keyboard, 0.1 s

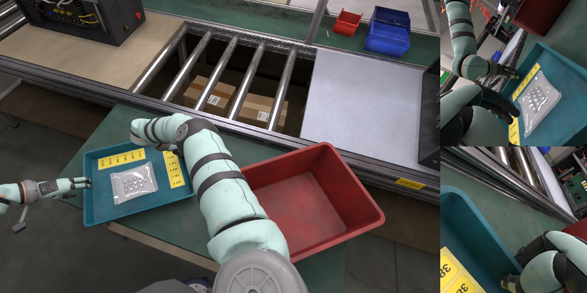R -123 747 441, 4 99 -14, 95 0 30, 0, tips 12 34 104, 17 43 105, 2 44 105. L -416 682 283, 16 94 29, -86 28 -43, 42, tips 13 -12 104, 18 -67 105, 3 -67 105. Camera 774, 1 84 55, 100 -2 0

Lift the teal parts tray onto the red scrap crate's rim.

L> a2 f2 e3
